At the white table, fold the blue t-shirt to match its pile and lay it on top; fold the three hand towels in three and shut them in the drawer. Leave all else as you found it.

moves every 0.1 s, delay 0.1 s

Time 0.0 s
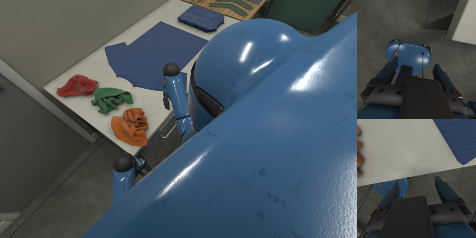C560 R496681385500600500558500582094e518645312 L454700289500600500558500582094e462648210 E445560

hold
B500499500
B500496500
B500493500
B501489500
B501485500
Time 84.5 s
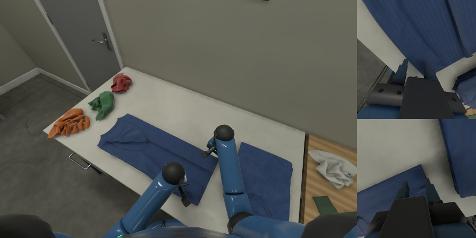C552 R550689341502600504573501431044e556650261 L505688304505599509598494520045e448651244 E500552

R499504501499494501500 L517505495499516502500
R499505501499494500500 L516506495499517501500
R499505500499494500500 L516506494498517501500
R500505500499495500500 L515506494498516502500
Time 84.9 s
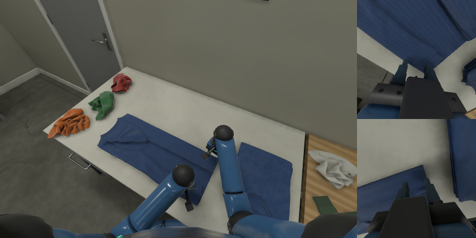C552 R550691341501600503578501438044e556650262 L512690301504600506600496495045e451651247 E500552

R500505500499495500500 L515506494498517502500
R499505500499494501500 L515506493498517502500
R499505500499494501500 L515506493498517502500
R500505501499495500500 L513505494498516501500
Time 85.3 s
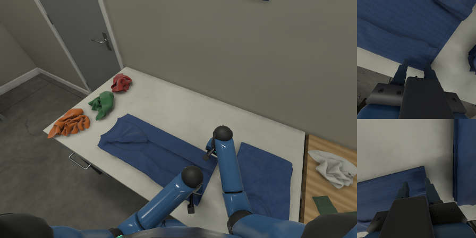C552 R550694341500600501584500445044e556650263 L519693298502600502595499470045e456651250 E500552

R499504501499496500500 L510505494499514501500
R499503500500497500500 L508504495499510501500
R499502500500498500500 L505503496499507500500
L502501498
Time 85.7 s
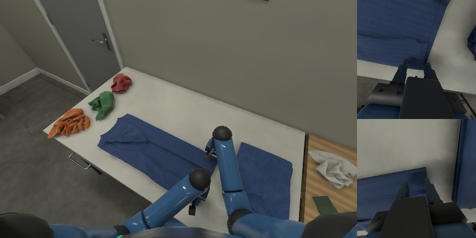C552 R549695341500600500587500450044e556649263 L523695296500600500588500452045e458650252 E500552

R500500500
L500500500500500500500
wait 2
R500502500 L500502500
R500505500500499501500 L499505500
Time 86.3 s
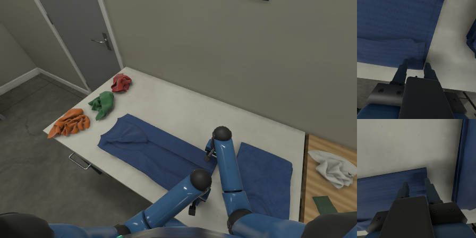C552 R549696342500600500587500450044e556649263 L523696296500600500587500451045e458650252 E500552

R500508500 L498508500
R500511500500500500503 L497511500
R500511500 L497511500
R499509500 L498509500
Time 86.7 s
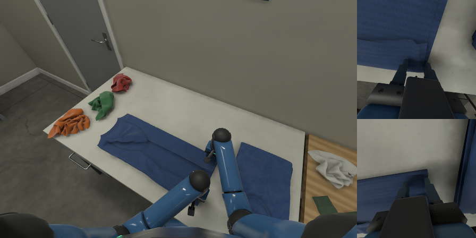C552 R549700342500600500587500451044e556650263 L522700296500600500587500451045e457651251 E500552

R499506500 L498506500500500501500
R500504500 L499504500
R500502501500500500497
hold
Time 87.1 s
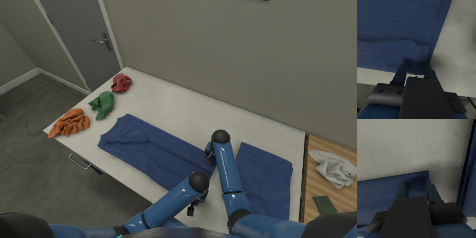C552 R549703342500600500587500451047e556650263 L522702296499600500587501451045e457651251 E500552

R500500500500499500509
hold
hold
hold
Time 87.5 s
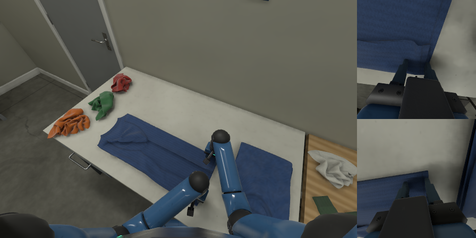C552 R549703342500600500587500451046e556650263 L522702296499600500587501451045e457651251 E500552

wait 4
L499500499
hold
hold
hold
L500501500
R500501500 L500502500
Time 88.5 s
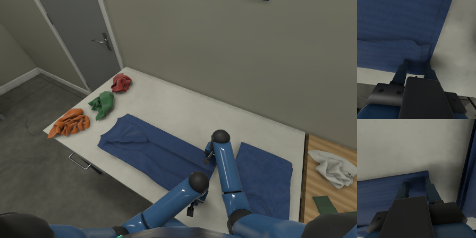C552 R549703342500600500587500451046e556650263 L522702296499600500587501451045e456651251 E500552

R500502500
R500502500 L500502500
hold
R500501500
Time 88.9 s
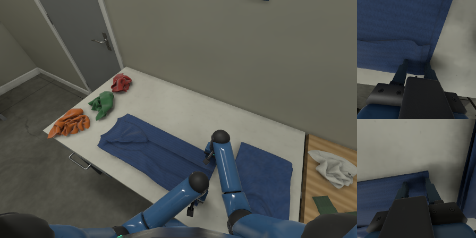C552 R549703342500600500587500451046e556650263 L522703296499600500587501451045e456651251 E500552

R500502500 L500502499
R500502500
R499502500500500500491 L499502500500500500493
R498502501 L498502501
R498502501500500501490 L498503501500500500490
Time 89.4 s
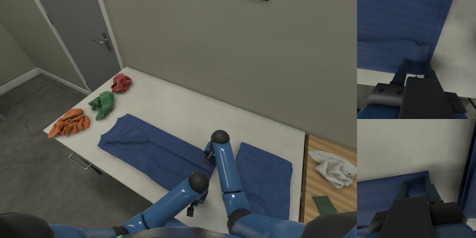C552 R549703342500600500587500451045e556649263 L522703296500600500587501451038e456651251 E500552

R497503501 L497503502500500500493
R497502501500500500490 L497502502499500500490
R497502502 L497503502
R498503502500500500490 L497503502500500500492
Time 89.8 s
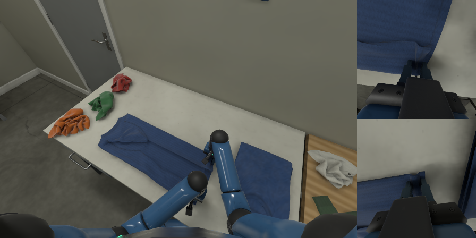C552 R548703343500600500587500451026e556649264 L521704297500600499587500450026e456651251 E500552

R498503501500500501490 L496503501
R497503501500500501494 L497503501500500500493
R497503501 L497503502
R498502501499500500493 L497503502500500500495
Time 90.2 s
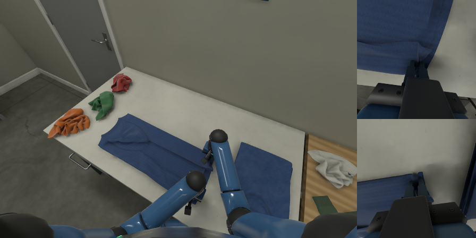C552 R547704344500600500587501451013e556649264 L520704297500600500587500450012e455651251 E500552

R498503501499500500494 L496503502
R497503502 L496503501
R497503502 L497503501
R498503501 L497504501
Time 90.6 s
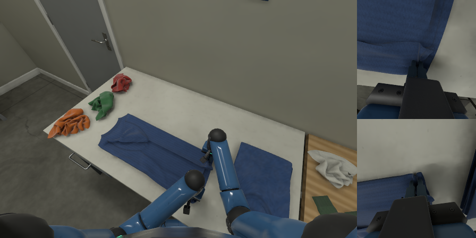C552 R546704344500600500587500451009e555649266 L519704298500600500587500450006e455651250 E500552

hold
R499502500500500500495 L498503501
R499503500
hold
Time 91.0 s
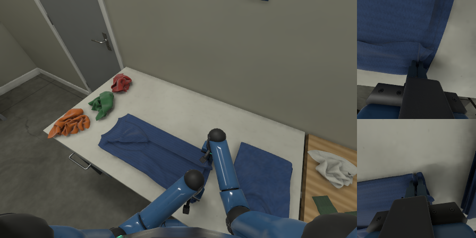C552 R546704344500600500587500451009e555649265 L518704298500600500587500450006e455651250 E500552

R499503500500500501500
hold
hold
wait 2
L500503500500500501508
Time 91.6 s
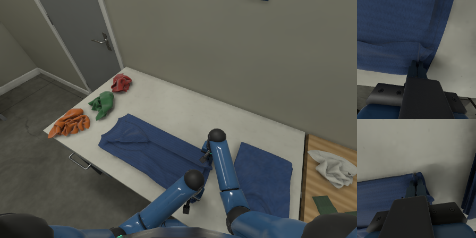C552 R546704344500600500587500451008e555649265 L518704298500600500587500450006e455651250 E500552

L502502499500500501516
L503502498
L503502498500500500521
L503502498
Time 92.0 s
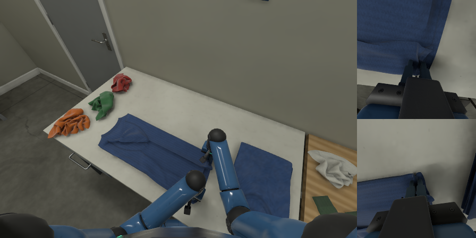C552 R546704344500600500587500451008e556649265 L520704297500600500587500450029e455651250 E500552

L503502498499500500509
L503502498
L503503498500500500509
L504502498
